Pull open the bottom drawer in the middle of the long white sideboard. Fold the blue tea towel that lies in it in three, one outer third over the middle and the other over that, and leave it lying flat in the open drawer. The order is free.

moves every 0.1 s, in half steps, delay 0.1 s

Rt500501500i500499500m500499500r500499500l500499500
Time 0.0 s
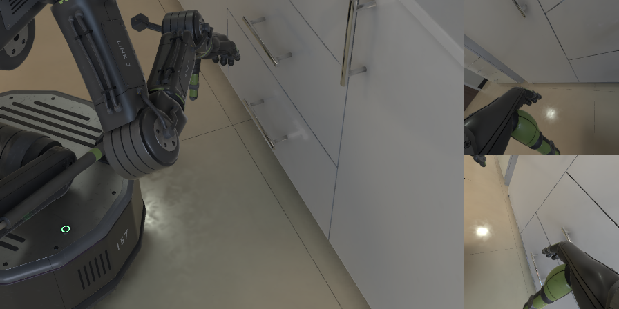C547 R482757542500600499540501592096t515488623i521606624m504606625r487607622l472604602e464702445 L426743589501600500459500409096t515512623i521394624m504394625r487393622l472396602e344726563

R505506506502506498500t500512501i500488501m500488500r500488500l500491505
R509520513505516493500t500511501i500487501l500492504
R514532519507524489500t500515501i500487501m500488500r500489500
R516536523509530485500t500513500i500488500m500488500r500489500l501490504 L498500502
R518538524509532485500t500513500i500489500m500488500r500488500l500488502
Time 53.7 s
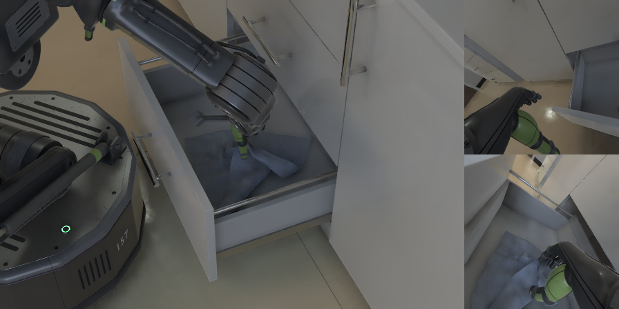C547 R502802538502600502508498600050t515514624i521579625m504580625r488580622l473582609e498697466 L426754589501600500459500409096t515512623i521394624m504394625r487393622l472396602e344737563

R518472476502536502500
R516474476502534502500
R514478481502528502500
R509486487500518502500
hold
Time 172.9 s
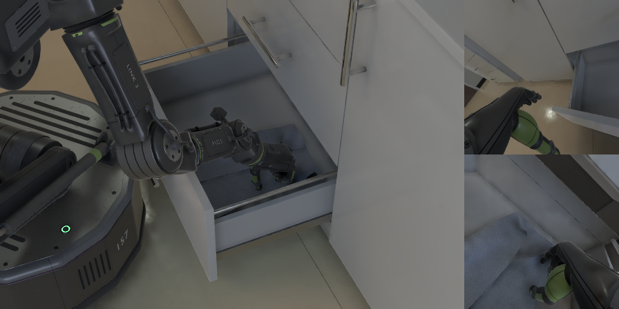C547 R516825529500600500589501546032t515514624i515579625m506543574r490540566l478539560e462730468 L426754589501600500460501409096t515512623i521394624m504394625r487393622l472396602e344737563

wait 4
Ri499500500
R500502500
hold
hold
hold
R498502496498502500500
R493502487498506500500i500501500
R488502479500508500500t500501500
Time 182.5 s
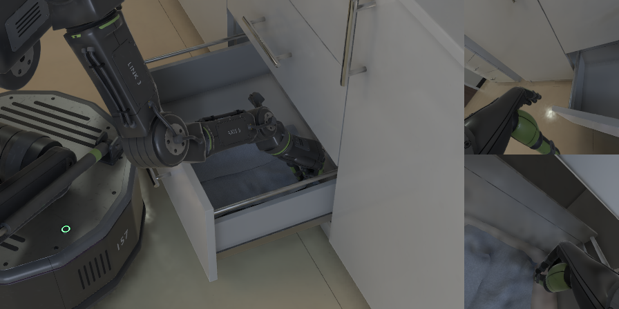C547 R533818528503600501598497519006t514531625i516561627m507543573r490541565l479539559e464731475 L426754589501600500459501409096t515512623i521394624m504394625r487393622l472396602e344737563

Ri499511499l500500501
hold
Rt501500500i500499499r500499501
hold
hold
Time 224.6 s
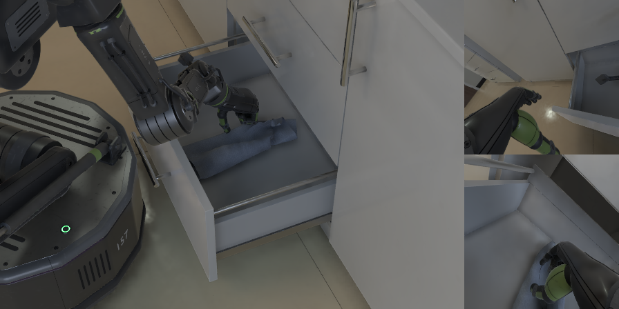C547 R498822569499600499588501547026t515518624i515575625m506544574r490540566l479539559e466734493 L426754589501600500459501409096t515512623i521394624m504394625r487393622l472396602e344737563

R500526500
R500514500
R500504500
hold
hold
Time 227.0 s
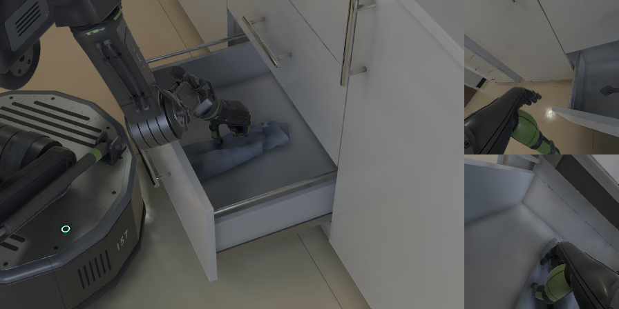C547 R492825565499600500588501547025t515519624i515576625m506544574r490540566l479539559e462735490 L426754589501600500459501409096t515512623i521394624m504394625r487393622l472396602e344737563

hold
hold
R498480500t500499500i501499500
R500456502t500508499i501491499m500500499r500500499l500500499
R510442503500492496500t501518496i502484497m500500497r500500497l501500497
R520446500499482492500t501524494i502479494
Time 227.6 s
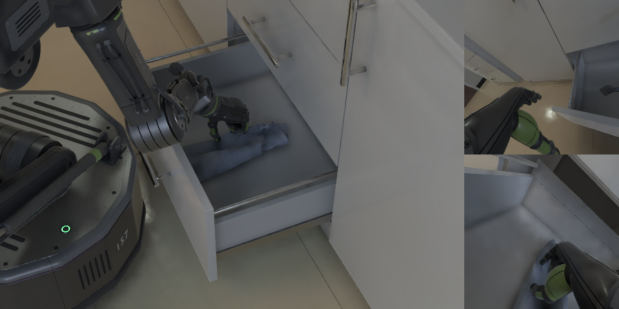C547 R493818565500600499587500549015t515526624i516568624m506544573r490540565l479539558e464734486 L426754589501600500459500409096t515512623i521394624m504394625r487393622l472396602e344737563

R530464497499474488500t499496501i499505501m500500501r500500501l500500501
R522486498499480492500t499488503m500500502l500500502
hold
Rl500500501
Ri500501500
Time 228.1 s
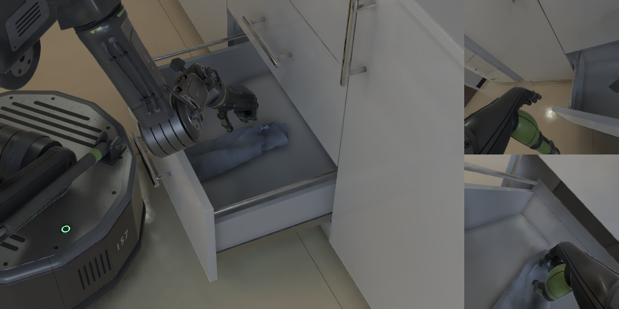C547 R497813565505600499580496560021t515522625i515572625m506544574r490540566l479539559e469731483 L426754589501600500459500409096t515512623i521394624m504394625r487393622l472396602e344737563

R506496499500496498500
R514490499501490494500
R526490495501480490500
R536492494501470486500
R543494492500466484500
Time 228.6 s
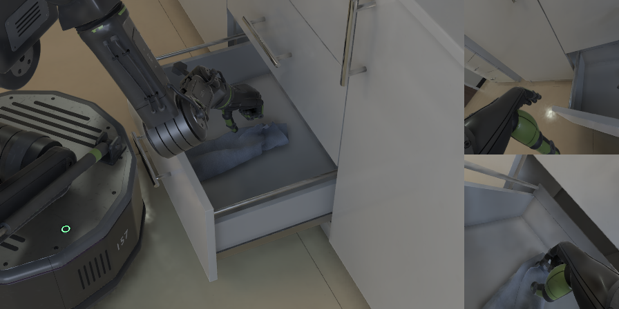C547 R504812564514599502568489573022t515521625i515572625m506544574r490540566l478539559e474728481 L426754589501600500459500409096t515512623i521394624m504394625r487393622l472396602e344737563

R541494492500466484500
R539496492501468486500
R536496494501472488500
R524496496499482490500
hold
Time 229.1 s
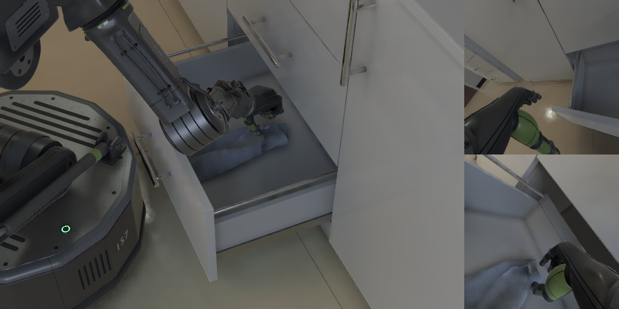C547 R513811562523597506548483586022t515521625i515572625m506544574r490540566l478539559e480723478 L426754589501600500459500409096t515512623i521394624m504394625r487393622l472396602e344737563

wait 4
R500498502
hold
hold
R500502502502490498500
R500504504502478496500
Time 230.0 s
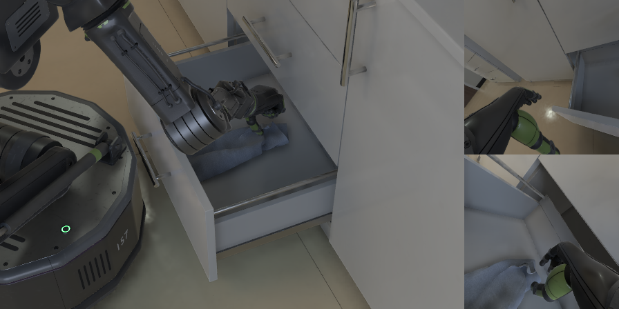C547 R513811563524597506547483587022t515521625i515572625m506544574r490540566l478539559e480723478 L426754589501600500459500409096t515512623i521394624m504394625r487393622l472396602e344737563

R501504506499472494500
R503502508501468492500
R505502506501468492500
R503504506501468492500
R503504508501468494500
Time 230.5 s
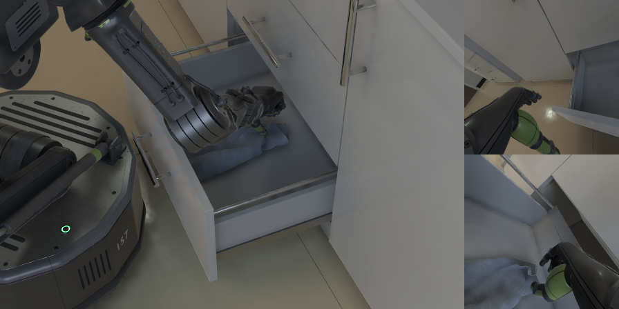C547 R514812564527595515517480596022t515521625i515572625m506544574r490540566l478539559e482722479 L426754589501600500459500409096t515512623i521394624m504394625r487393622l472396602e344737563

R503506506499468494500
R504512504499476494500
R500520504500484496500
R500524504
R500524502
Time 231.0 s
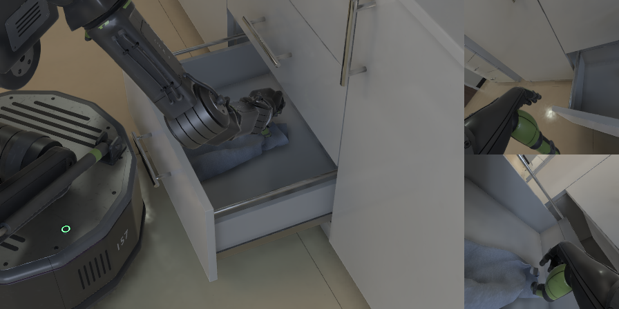C547 R514816566527594521498479598022t515521625i515572625m506544574r490540566l478539559e480725483 L426754589501600500459500409096t515512623i521394624m504394625r487393622l472396602e344737563

R498516500500500500500
hold
hold
hold
R502500500506500499500
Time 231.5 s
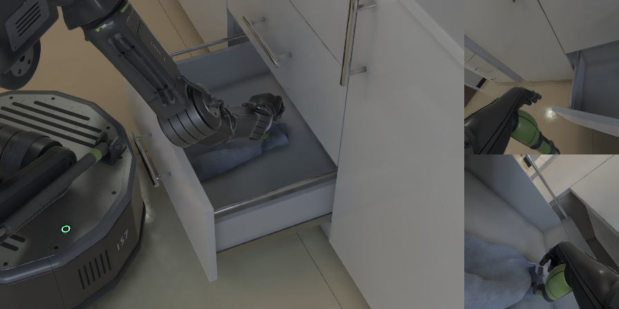C547 R514819566527594521497479598022t515521625i515572625m506544574r490540566l478539559e478727485 L426754589501600500459500409096t515512623i521394624m504394625r487393622l472396602e344737563

R504502498510500501500
R502504496512500501500
R502502500510500499500
R500502500506500499500
hold
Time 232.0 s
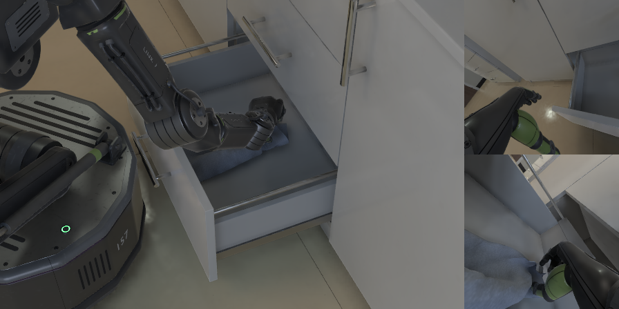C547 R515820565527592529497470595022t515521625i515572625m506544574r490540566l478539559e472730487 L426754589501600500459500409096t515512623i521394624m504394625r487393622l472396602e344737563

hold
hold
R498496502t500506500i500495500
R498496504
R500498504t500506500i500495500
R501498506t500505500i500495500
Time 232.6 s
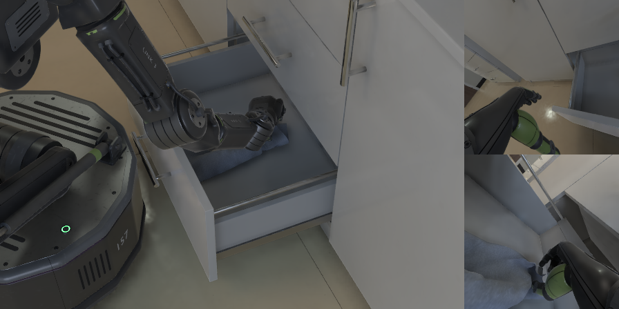C547 R514819566527592529497470595015t515526625i515569625m506544574r490540566l478539559e472730487 L426754589501600500459500409096t515512623i521394624m504394625r487393622l472396602e344737563

Rt500505500i500495500
R498496504t500505500i500495500
R498496504t500505500i500495500
R500498504t500505500i500495500
R500498504t500505500i500495500
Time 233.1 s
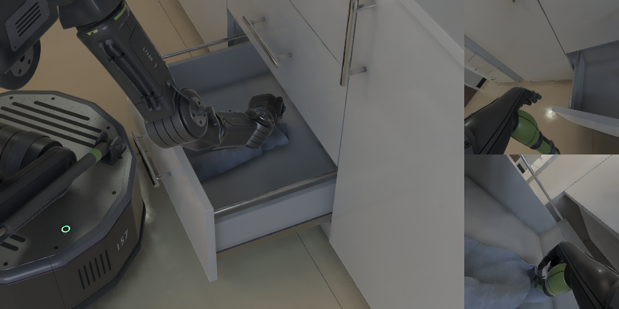C547 R515819567527592529497470595003t515534625i515561626m506544574r490540566l478539559e472730487 L426754589501600500459500409096t515512623i521394624m504394625r487393622l472396602e344737563

R498498504t500505500i501494500
R500496504t500505500i501494500
R500496504t500505500i501494500
R500498502t500506500i501494500
Rt500507500i501494499
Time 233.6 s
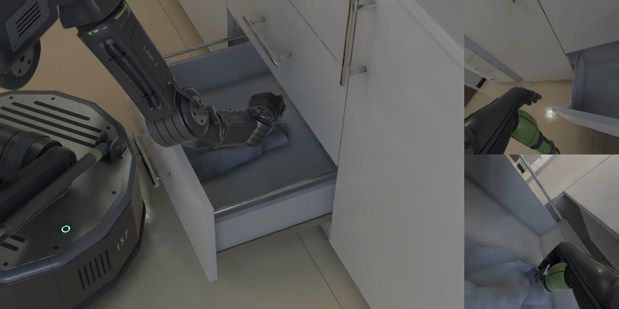C547 R514819568527592529497470595000t515539625i516555626m506544574r490540566l478539559e472730488 L426754589501600500459500409096t515512623i521394624m504394625r487393622l472396602e344737563

Ri501493498
Rt500507497i501492498
Rt501516494i502484494m500500498r500500498l501500498
Rt502523491i504477490m500500497r500500497
Rt502526490i504478490m500500497l501500497
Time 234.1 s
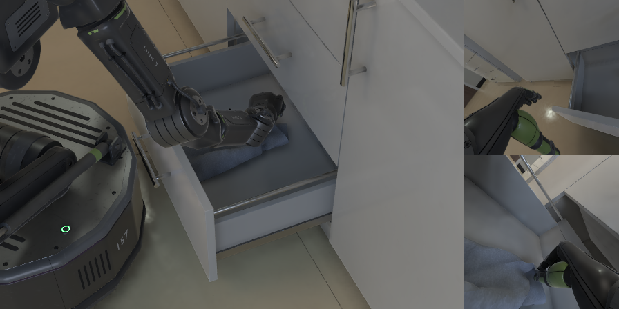C547 R514819568527592529497470595000t515539626i517551625m506544573r490540565l479539559e472730488 L426754589501600500459500409096t515512623i521394624m504394625r487393622l472396602e344737563

Rm500500497r500500497l501500497
Rt502524491m500500497r500500497
R500496502500504498500m500500497r500500497l500500498
R501482508497512494500m500500497r500500497l500500498
R501470514497522490500m500500497l500500498
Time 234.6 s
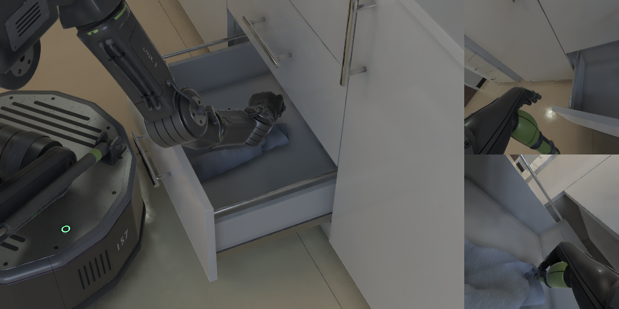C547 R515816569531591527502471596000t515541626i517551626m506544567r490540560l479539554e472730486 L426754589501600500459500409096t515512623i521394624m504394625r487393622l472396602e344737563

R504466518497528488500m500500497r500501497l500501498
R508472521497532488500m500500497l500501498
R515486531497534490500
R521502534497534492500m500501498r499501499l500501499e452528559
R523512534497532494500r499501499e447526574
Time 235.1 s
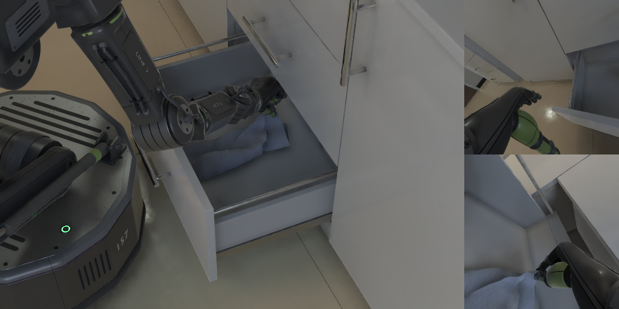C547 R519813575544589514525473593000t515541626i517551626m506544564r490541557l479540552e463735490 L426754589501600500460500409096t515512623i521394624m504394625r487393622l472396602e344737563

R519514528500526496500l500501499e449520573
R510508515500514498500r500501499l500501499
R502502504
Rr500502499
hold
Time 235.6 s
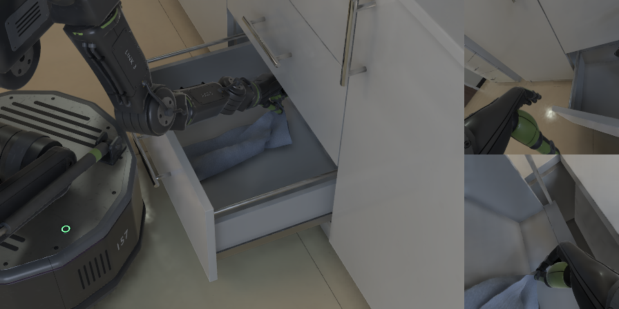C547 R521815579547588509536472589000t515541626i517551626m506545563r490543556l478542551e457737500 L426754589501600500459500409096t515512623i521394624m504394625r487393622l472396602e344737563

hold
R500498502500500498500
R502494504502502496500
R504496504503504494500
R511492507503506494500
R513490507503506492500e440502566
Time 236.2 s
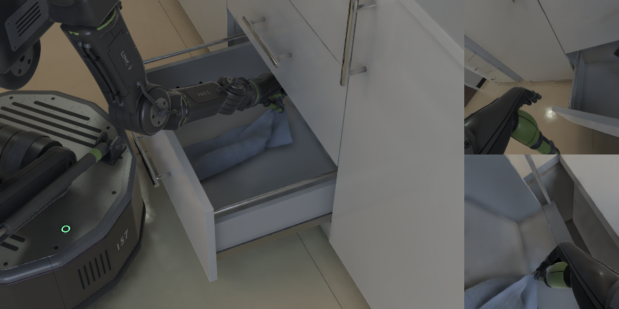C547 R522814580550586509537470588000t515541626i517551626m506545563r490543556l478542551e451738505 L426754589501600500460500409096t515512623i521394624m504394625r487393622l472396602e344737563

R506498499503506492500e428496587
R492510497501506494500e435484595
R496506502505508489500e464478586
R501502506507510485500
R507498505507512485500
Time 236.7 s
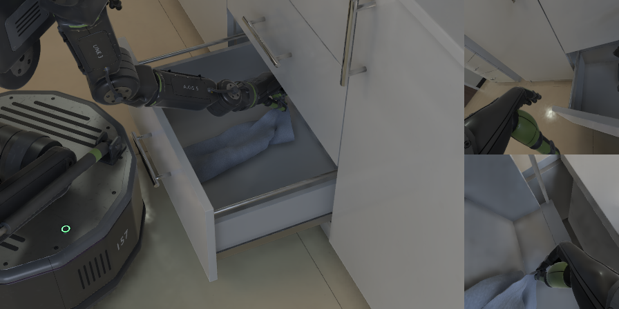C547 R523814581559580510539461584000t514541626i517552626m506545563r490543556l478542551e439735527 L426755589501600500460500409096t515512623i521394624m504394625r487393622l472396602e344737563

R507496505505512487500e511486529
R504498504503508492500
R504498500500502496500
hold
hold
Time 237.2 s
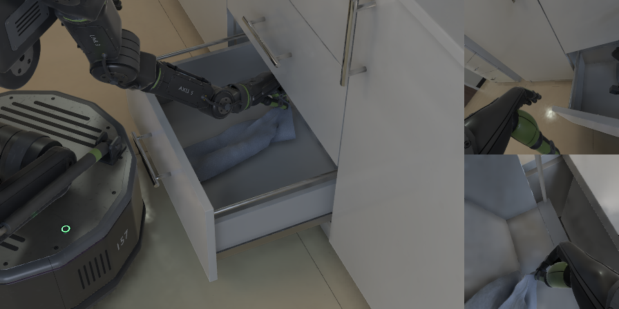C547 R524814582564576509540456580000t514541626i517552626m506545563r490543556l478542551e441733531 L426755589501600500459500409096t515512623i521394624m504394625r487393622l472396602e344737563

hold
hold
R500508500498498504500
R500518500497494506500
R500524502497492508500
R500522502497492508500
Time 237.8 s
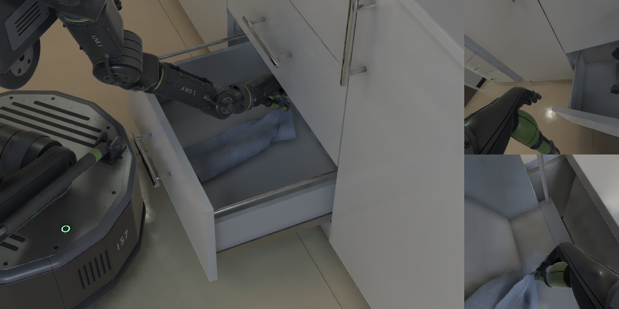C547 R524817582561579510539459583000t514541626i517552626m506545563r490543556l478542551e445733530 L426755589501600500459500409096t515512623i521394624m504394625r487393622l472396602e344737563

R500522502495492509500
R500520502495494509500
R502512500
hold
R500500500500498500500
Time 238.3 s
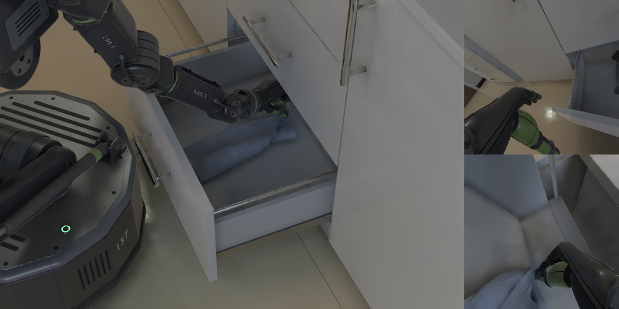C547 R524822582556582510538464585000t514542626i517552626m506545563r490543556l478542551e451732528 L426755589501600500459500409096t515512623i521394624m504394625r487393622l472396602e344737563

hold
R500498500500500500500
Ri504478490
Rt502513495i502487495m500499502r500499502l500499501
Rt501496498i499505499m500500506r500498505l501498505
Rt501483499i498518500m500499510r500496507l500499506
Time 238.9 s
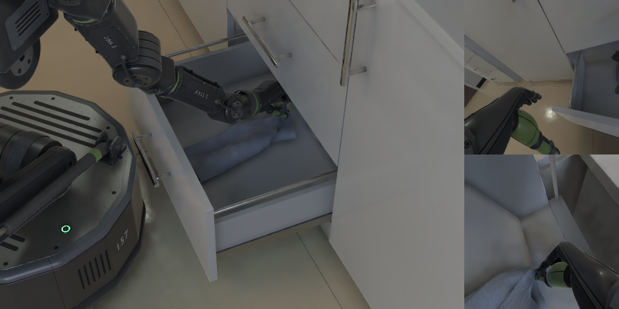C547 R524822582556582510537464585000t514540625i517552626m506544565r490542558l478541552e451732528 L426755589501600500459500409096t515512623i521394624m504394625r487393622l472396602e344737563

Rt501482499i497522500m500499509r500498507l501498507
Rt501484500i498517500r500499505
Rt500494500i500506500m500500502r500501503
Ri500499500r500500502l500500501
hold
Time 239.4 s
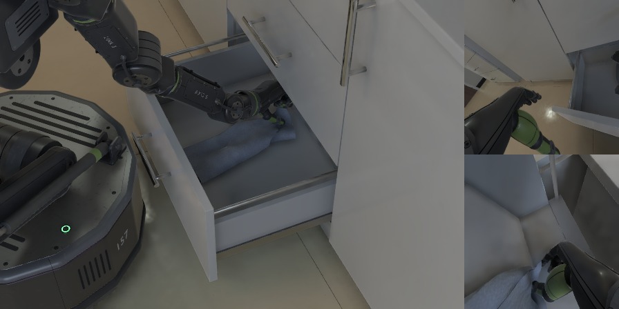C547 R524822582556582510537464585019t515523624i515571626m506543574r490540566l478539559e451732528 L426755589501600500459500409096t515512623i521394624m504394625r487393622l472396602e344737563

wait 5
R498496500
R498486500e476512484
R496474502e461518474
R493466507502500500500e461518472
R495466507e471512473
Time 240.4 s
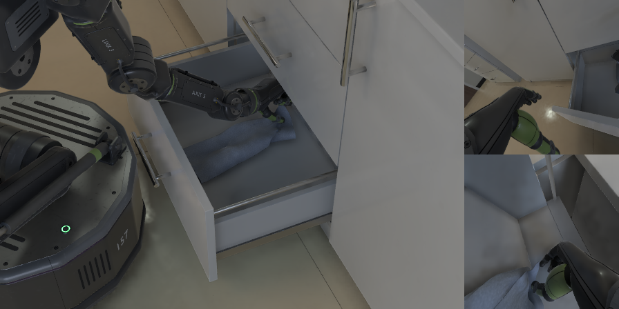C547 R524818583556582510537464585019t515523625i515571626m506543574r490540566l478539559e445735524 L426755589501600500459500409096t515512623i521394624m504394625r487393622l472396602e344737563

R494480505502500500500e484508481
R498492502502500498500e495502494
hold
hold
R496484482501504508500
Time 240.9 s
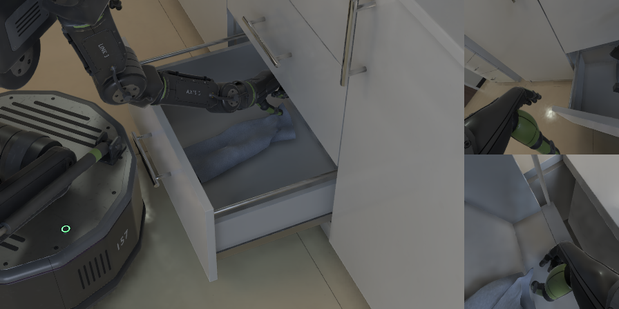C547 R523815583556582511537463585019t515523625i515571626m506543574r490540566l478539559e443736522 L426754589501600500460500409096t515512623i521394624m504394625r487393622l472396602e344737563

R486470465504506518500
R471468455506508523500
R463472447505508528500
R459476436501508532500
R458478422499510534500
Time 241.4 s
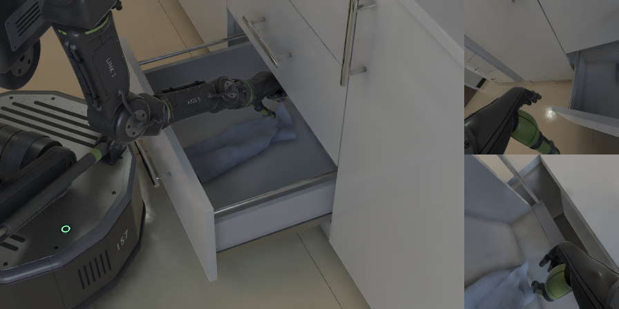C547 R517809572541591510550469581019t515523625i515571626m506543574r490540566l478539559e449738489 L426754589501600500459500409096t515512623i521394624m504394625r487393622l472396602e344737563

R463478415499510532500
R471476414499510530500
R484476417499512528500
R496478420500514524500
R505480429500512518500
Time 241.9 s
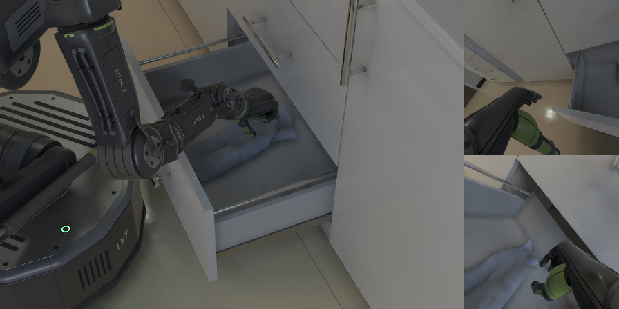C547 R508803549515599507565485575019t515523625i515571626m506543574r490540566l478539559e456729463 L426754589501600500459500409096t515512623i521394624m504394625r487393622l472396602e344737563

R506484441499508514500
R505490467499504508500
hold
hold
R500498502500500500500
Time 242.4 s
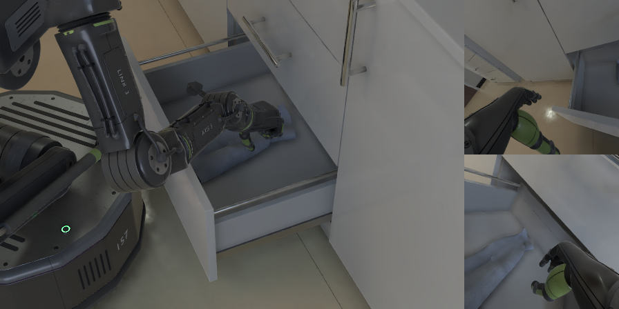C547 R509800539506600506570491571019t515523625i515571626m506543574r490540566l478539559e458725457 L426754589501600500459500409096t515512623i521394624m504394625r487393622l472396602e344737563

hold
R498498502
R491500515
R485500530
R478502540
R474502543
